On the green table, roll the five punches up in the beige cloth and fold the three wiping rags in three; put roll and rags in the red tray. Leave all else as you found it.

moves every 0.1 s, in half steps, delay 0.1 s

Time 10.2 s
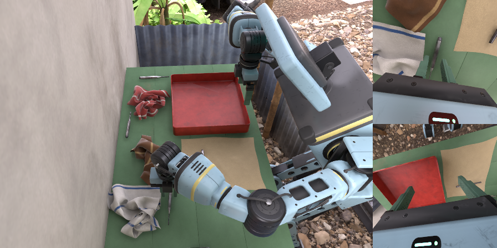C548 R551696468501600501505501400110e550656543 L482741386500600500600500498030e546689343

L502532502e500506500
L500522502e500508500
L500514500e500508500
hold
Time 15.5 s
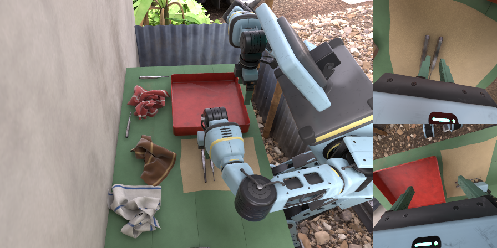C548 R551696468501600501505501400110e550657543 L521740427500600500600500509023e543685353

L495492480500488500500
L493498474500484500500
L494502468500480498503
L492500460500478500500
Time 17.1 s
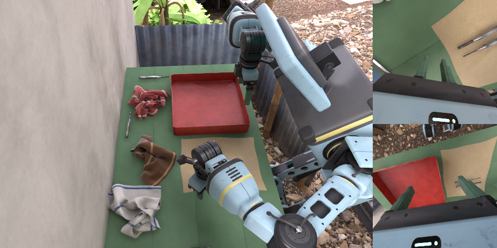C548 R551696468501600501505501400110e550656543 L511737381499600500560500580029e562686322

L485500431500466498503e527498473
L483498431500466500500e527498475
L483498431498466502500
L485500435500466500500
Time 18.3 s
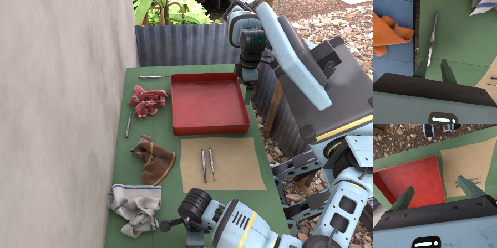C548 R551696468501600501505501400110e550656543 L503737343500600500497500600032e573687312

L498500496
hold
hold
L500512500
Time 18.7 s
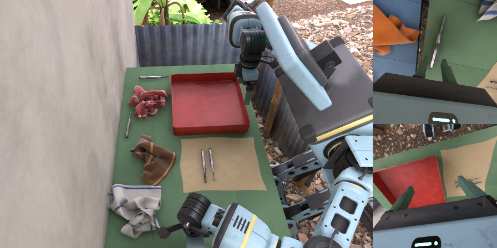C548 R551696468501600501505501400110e550656543 L502737341500600500495500600032e573687312

L500524500
L498532498
L498534498500500500497
L498532500
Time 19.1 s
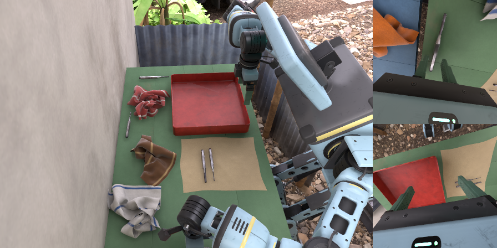C548 R551696468501600501505501400110e550656543 L502742341500600500495500600031e573689312

L500526500
L498514500
hold
L500500500
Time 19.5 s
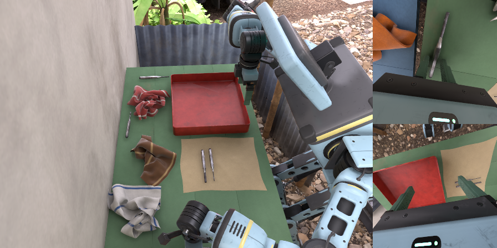C548 R551696468501600501505501400110e550656543 L502747341500600500495500600029e573691312

hold
L500500500500500500471
hold
hold
hold
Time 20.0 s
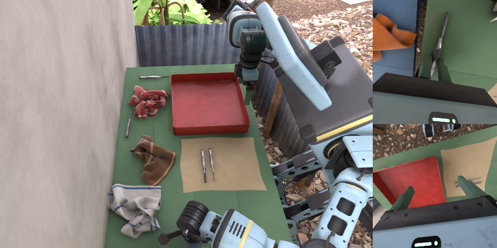C548 R551696468501600501505501400110e550656543 L502747341500600500495500600013e573691312

hold
hold
L502484504500504500500
L504466508500510500500
L503460514500512502500
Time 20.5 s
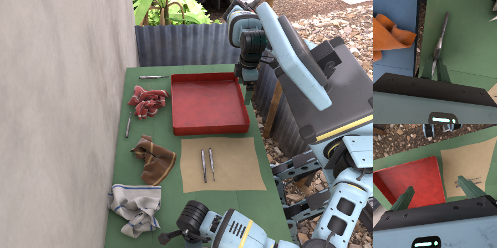C548 R551696468501600501505501400110e550656543 L502745342500600500497500600013e573690312

L505466518500514500500
L505478522500518500500
L507492526500520500500
L508498532500522500500e496492504
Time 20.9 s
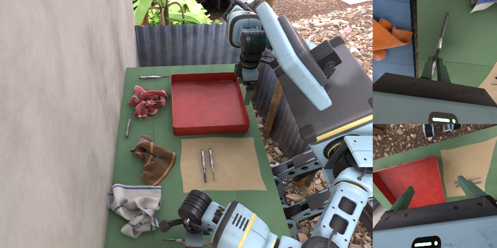C548 R551696468501600501505501400110e550656543 L503739346500600500509500600013e572688313

L510498541500526500500
L510498547500528500500
L512500551500530500500
L511500557500532500500
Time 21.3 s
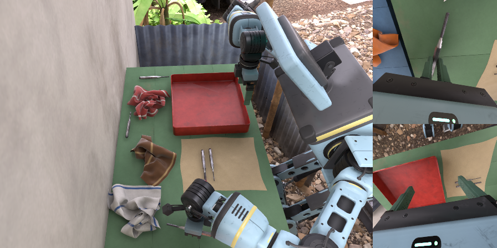C548 R551696468501600501505501400110e550656543 L505739355500600500529500596013e570687314

L513498561500532500500
L515498563502534500500
L515498565502536500500e477494521
L515498569500536500500e473490527
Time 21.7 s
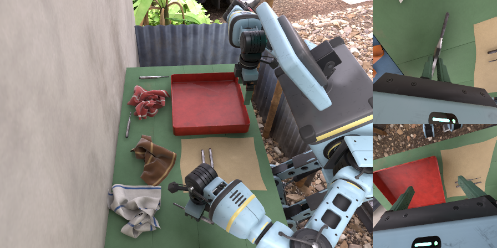C548 R551696468501600501505501400110e550656543 L508738369500600500553500585013e565687318

L515498571500536500500e471492531
L515498571500536500500
L515500571500536500500
L515500571500536500500
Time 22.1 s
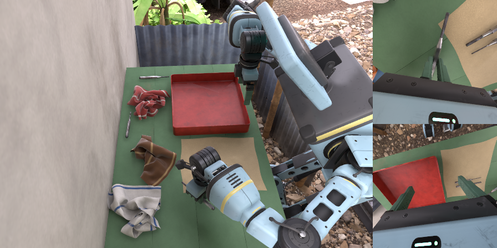C548 R551696468501600501505501400110e550656543 L511738384500600500574500567013e558686325

L515500569500534500500
L513500567502534500500
L513498565502532500500
L513498563500530500500e474494541
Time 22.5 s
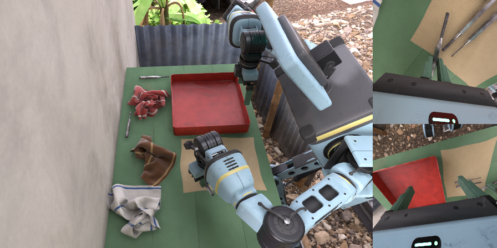C548 R551696468501600501505501400110e550656543 L514738399500600500589500545013e552687334

L511498559500530500500e476492541
L510498553500526500500e480498535
L510500547500524500500e482496535
L508500540500522500500
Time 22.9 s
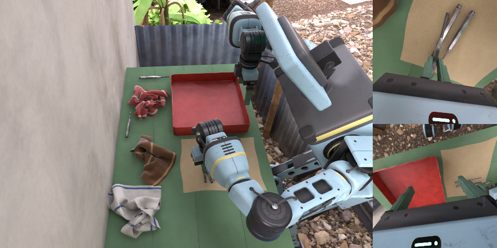C548 R551696468501600501505501400110e550656543 L516738412500600500597500525013e547686342

L506498536500518500500
L505500528500514500500
L503502522500512500500
L501504516502508500500
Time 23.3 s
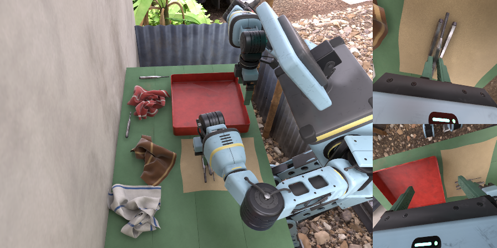C548 R551696468501600501505501400110e550656543 L517738419500600500599500512013e545686348

L502508510500506500500
L502516508500506500500
L500520508500506500500
L500520506
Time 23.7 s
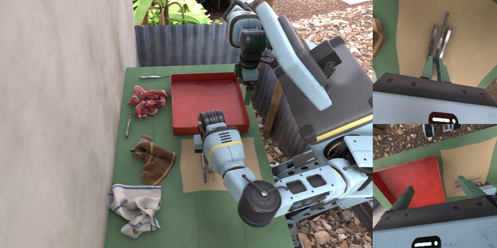C548 R551696468501600501505501400110e550656543 L518741422500600500600500507013e544688350

L502516506500502500500
L500508504
L500502500
hold
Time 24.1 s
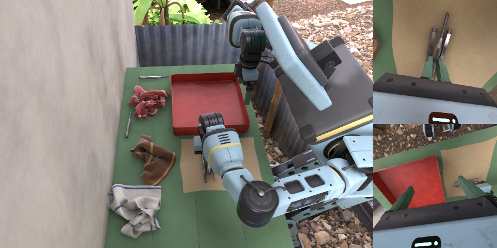C548 R551696468501600501505501400110e550656543 L518744423500600500600500505013e544689350

hold
L500498500500500500506
hold
L500500500500500500510
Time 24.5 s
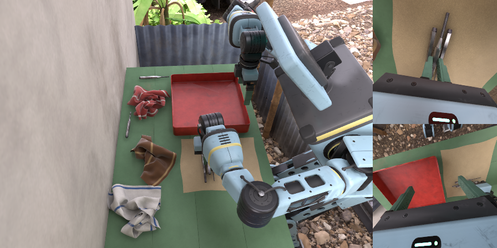C548 R551696468501600501505501400110e550656543 L518744423500600500600500505013e544689350

L500500500500500500506
hold
hold
hold
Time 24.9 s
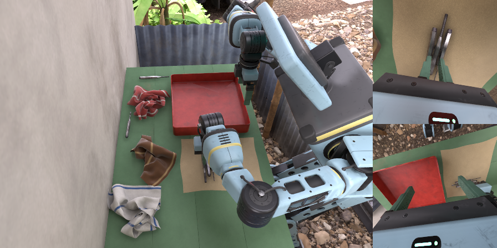C548 R551696468501600501505501400110e550656543 L518744423500600500600500505019e544689350

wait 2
R487502517500500500496 L500486498
R472504535500500500490 L502472494500500500503
R462506546 L502466492
R458506552500500500495 L504468490500500500504
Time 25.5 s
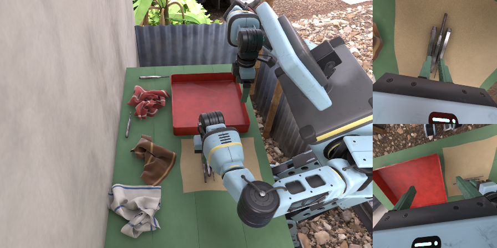C548 R547697473501600501505501400100e551660549 L518740422500600500600500505022e544687349

R455508554 L505476486
R453512556500500502494e520526541 L505482482
R451516558e522524539 L505486478
R449518560500500500494e520528537 L505486476500500500503
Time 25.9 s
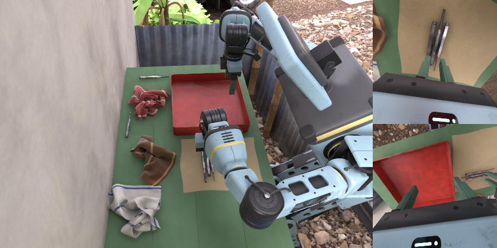C548 R537699485501600500505500400089e556666558 L519735418500600500600500505024e546685345

R445520563e520528535 L505488472
R443524565500500502493e520530533 L506488466
R441526567e519526527 L508488464
R439528569502500500494 L508488462500500500504
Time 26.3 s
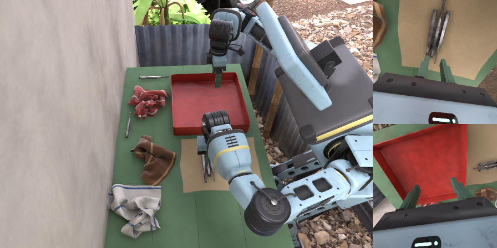C548 R525704499501600500506500400076e560672565 L520732412500600500600500505027e549684339

R439528569 L508490460e522490465
R439532569500500502494 L508492458
R439532571 L508492456
R439532571500500502494 L508492456500500500503
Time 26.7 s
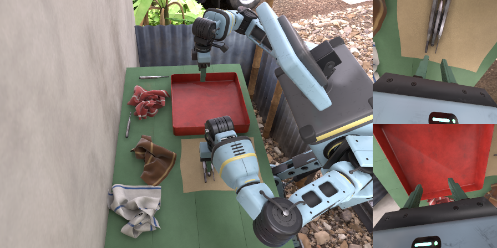C548 R511711515501600500506500400064e562678568 L522730403500600500600500506031e554682331

R437532569 L508492456
R439534567500500502494 L508492456
R441534565e496508498 L508492456
R441532565502500502495e492504494 L508494456498500498503
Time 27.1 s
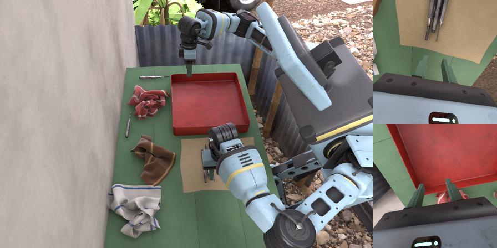C548 R498719530501600500506499400052e562681569 L524728393499600501600501505034e560683324

R443530561 L508494458
R445530558500500502496 L508494460500500500500
R449528556 L506494462
R452526552500500502496 L508496464
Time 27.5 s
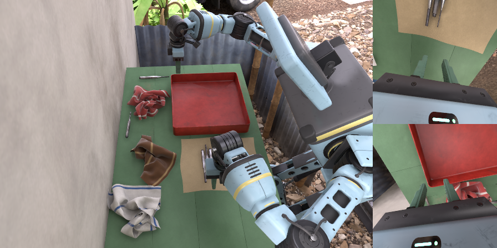C548 R486726544501600500506500400043e558683566 L526726384500600500600500505037e566683318

R454522546 L505496468
R460520538502500502497 L505496472500500500503
R473512525 L505496474
R490504508 L503496478
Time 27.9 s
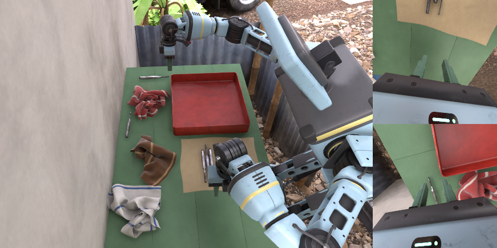C548 R477731554501600500506500400036e553684561 L527726377500600500600500505040e571684314

R498500500 L503498488e508494494
hold
hold
hold
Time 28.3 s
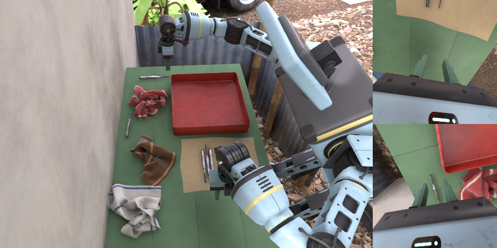C548 R477731555500600500506500400036e553684561 L528725375500600500600500505040e572683313

L500500500 B501500500
B510500500
B524500500
B538500500
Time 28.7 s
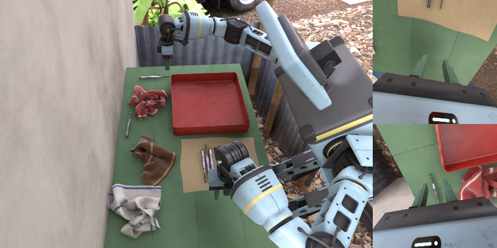C548 R473730554499600500506500400036e549684561 L524725375499600500600501505040e567683313

B545500499
B541500499
B529500500
B512500500
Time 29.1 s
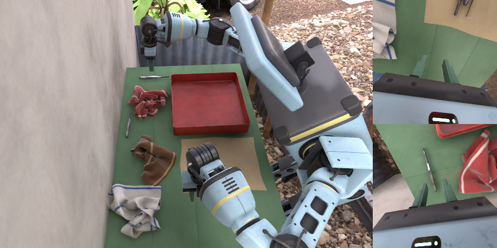C548 R454732554501600500506500400036e531684560 L505726374500600500600500505040e550683312

hold
hold
hold
hold
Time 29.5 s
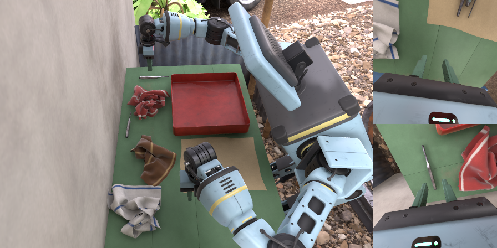C548 R455731554500600500506500400036e531684560 L506725374500600500600500505040e550683312

hold
hold
hold
hold
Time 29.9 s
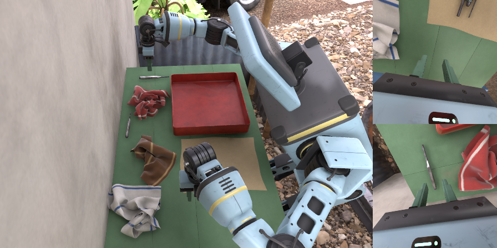C548 R455731554500600500506500400036e531684560 L506725374500600500600500505040e550683312

R496508504500500508500
R494516506499500516500
R496522508499500520500
R494526508499500524497
